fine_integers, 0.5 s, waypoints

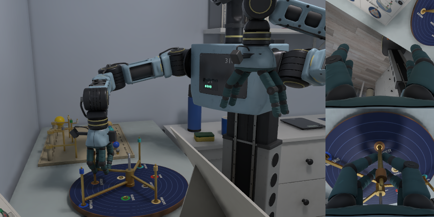R 506 -163 67, -3 0 -100, -81 -58 3, 2, tips 18 -9 130, 19 10 130, -19 10 130, -19 -9 130. L 371 263 307, 0 0 -100, 0 -100 0, 112, tips 19 66 131, 19 -66 131, -19 -66 131, -19 66 131. Base. Camera 1007 615 448, -69 -70 -21, -71 70 0
50626,-16257,6659,27759,-14333,-434,240,1796,-876,12982,1857,983,13023,-1857,1014,13019,-1857,-858,13042,37115,26297,30668,-31412,-5,27,11170,1857,6610,13104,1857,-6606,13105,-1857,-6606,13105,-1857,6613,13102,0,0,0

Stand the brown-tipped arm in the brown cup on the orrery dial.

50632,-16275,6590,27764,-14333,-462,1097,1800,-1355,12983,1857,1383,13023,-1857,1414,13019,-1857,-1398,13053,37125,26266,30675,-31405,-4,36,11170,1857,6610,13104,1857,-6606,13105,-1857,-6606,13105,-1857,6614,13102,-5,7,-1
